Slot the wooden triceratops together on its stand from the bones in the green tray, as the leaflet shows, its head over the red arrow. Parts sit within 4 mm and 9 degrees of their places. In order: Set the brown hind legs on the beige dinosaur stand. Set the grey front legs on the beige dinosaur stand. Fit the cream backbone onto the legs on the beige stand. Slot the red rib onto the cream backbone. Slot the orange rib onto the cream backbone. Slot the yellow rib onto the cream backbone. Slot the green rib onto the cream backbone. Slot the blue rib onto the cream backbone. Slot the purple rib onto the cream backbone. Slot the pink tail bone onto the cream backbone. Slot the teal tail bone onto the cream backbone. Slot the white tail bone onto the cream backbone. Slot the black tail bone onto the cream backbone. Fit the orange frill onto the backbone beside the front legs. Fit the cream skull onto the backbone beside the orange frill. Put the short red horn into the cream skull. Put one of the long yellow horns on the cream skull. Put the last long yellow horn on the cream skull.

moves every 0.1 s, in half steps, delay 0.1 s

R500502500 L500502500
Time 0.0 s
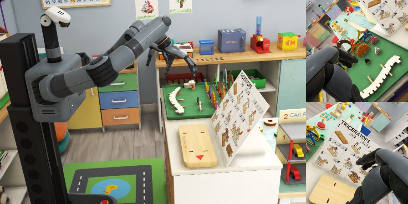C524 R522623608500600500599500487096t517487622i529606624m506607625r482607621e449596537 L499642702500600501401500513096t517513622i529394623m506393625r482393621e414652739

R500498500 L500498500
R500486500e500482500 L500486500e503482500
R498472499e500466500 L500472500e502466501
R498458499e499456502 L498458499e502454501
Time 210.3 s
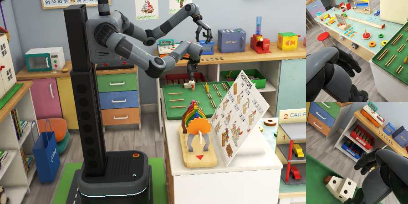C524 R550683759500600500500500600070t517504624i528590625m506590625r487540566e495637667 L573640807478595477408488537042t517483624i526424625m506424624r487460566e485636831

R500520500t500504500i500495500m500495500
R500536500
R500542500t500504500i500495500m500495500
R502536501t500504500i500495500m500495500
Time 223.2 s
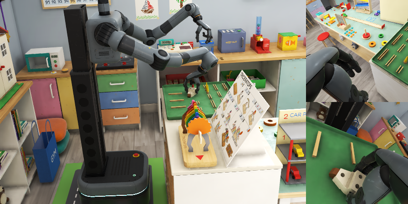C524 R548696730499600498412500547040t516517624i526574625m506574625r487542556e501630676 L573640807478595477408488537042t517483624i526424625m506424624r487460566e485636831

Rt501510499i500495499m500495499
Rt500499500i500499500m500499500
Ri500501500m500501500
Rt500499500i500502500m500502500
Rt500499500i500503500m500503500
Rt500498500i500503500m500503500
Rt500492500i501509500m500508500r500499504
Rt500492500i501510500m500509500r500498506
Rr500498506
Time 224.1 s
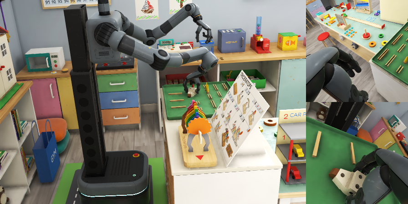C524 R548696730499600498412500547053t516511624i527581625m506581625r487541558e501630676 L573640807478595477408488537042t517483624i526424625m506424624r487460566e485636831

Rr500499506
hold
Rt501500500r500500503
hold
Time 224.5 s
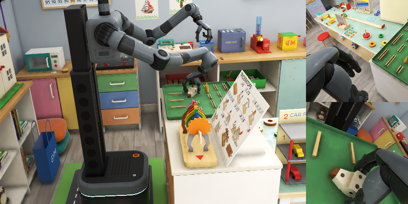C524 R548696730499600498412500547063t516507624i527586625m506586625r487540565e501630676 L573640807478595477408488537042t517483624i526424625m506424624r487460566e485636831

hold
R500478500t500496500i500504500m500504500
R500456500500504500500r500500501
R500462500500522497500t500497500e497492458
R498482499500542497500e487504444
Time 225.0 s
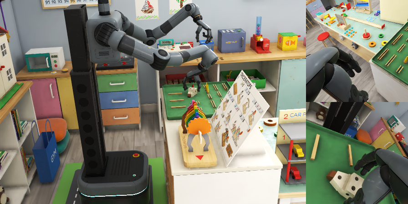C524 R548690730499600498413500550069t517504624i527590625m506589625r487540566e500628671 L573640807478595477408488537042t517483624i526424625m506424624r487460566e485636831

R500494497503552497500e477514441
R500498497503554497500
R500500500503554497500
R499502502503554497500
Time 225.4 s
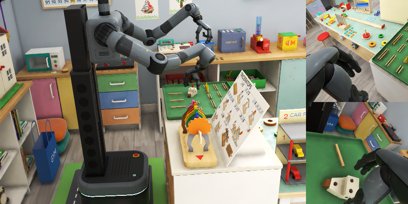C524 R548688730501600499434502575070t517504624i528590625m506590625r487540567e497631662 L573639807478595477408488537042t517483624i526424625m506424624r487460566e485636831

R500500500503554497500
R498500499501554496500
R498500499501554496500
R499500502501554496500
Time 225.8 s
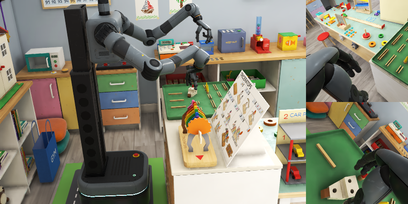C524 R548687730503600499470502595070t517504624i528590625m506590625r487540567e489635652 L573640807478595477408488537042t517483624i526424625m506424624r487460566e485636831

R499502502500554497500e470508467
R500502500500552497500
R500502500500554497500
R500500500501554496500
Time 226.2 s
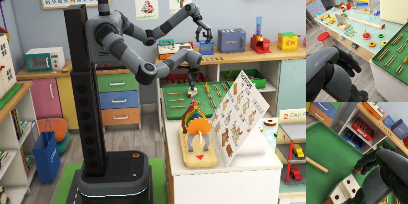C524 R548687730505600497510503599070t517504624i528590625m506590625r487540567e483638645 L573640807478595477408488537042t517483624i526424625m506424624r487460566e485637831

R499500502501554496500
R499500502500554497500
R499502502497554497500
R499502502497554497500
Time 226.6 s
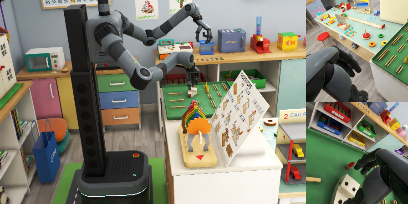C524 R548687729505600495548502587070t517504624i528590625m506590625r487540567e476643643 L573639807478595477408488537042t517483624i526424625m506424624r487460566e485636831

R500502500497554497500
R500500503497554497500
R500500503497554497500
R500502500496554499500
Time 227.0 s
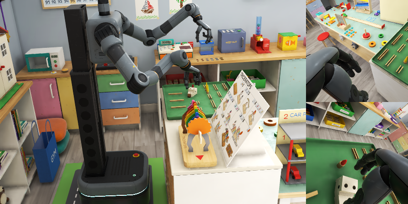C524 R548686730504599491582502557070t517504624i528590625m506590625r487540567e472652650 L573639807478595477408488537042t517483624i526424625m506424624r487460566e485636831

R500502500496554499500
R502502501496556499500
R502502501496554499500
R502502501494554500500
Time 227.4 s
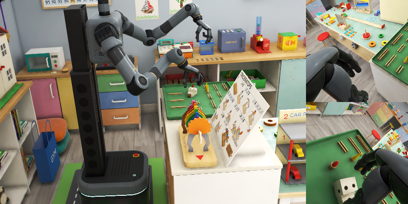C524 R548686730501599488597502525070t517504624i528590625m506590625r487540567e471656657 L573640807478595477408488537042t517483624i526424625m506424624r487460566e485637831

R500502500494554500500
R500502500494554500500
R502502501496554499500
R502500501496550499500e518498552
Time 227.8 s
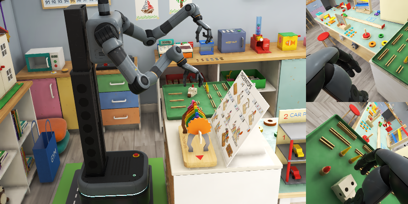C524 R548686730496599486599502484070t517504624i528590625m506590625r487540567e473658669 L573640807478595477408488537042t517483624i526424625m506424624r487460566e485637831

R500500500496540499500
R500502500496530499500
R500502500497516500500
hold
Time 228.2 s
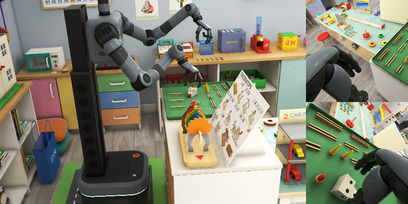C524 R548685730492599485589500454070t517504624i528590625m506590625r487540567e475658678 L573640807478595477408488537042t517483624i526424625m506424624r487460566e485637831

hold
hold
R500520500t500505500i500495500m500495500
R500536500
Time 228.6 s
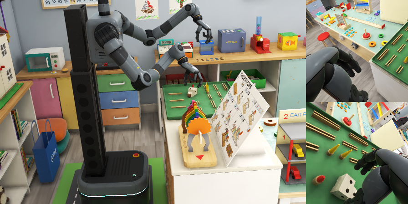C524 R548686730492598485588500453070t517504624i528590625m506590625r487540567e475658679 L573639807478595477408488537042t517483624i526424625m506424624r487460566e485637831

R500542500t500505500i500495500m500495500
R500536500t500504500i500495500m500495500
R500530500t500504500i500495500m500495500
R500520500t500504500i500495500m500495500
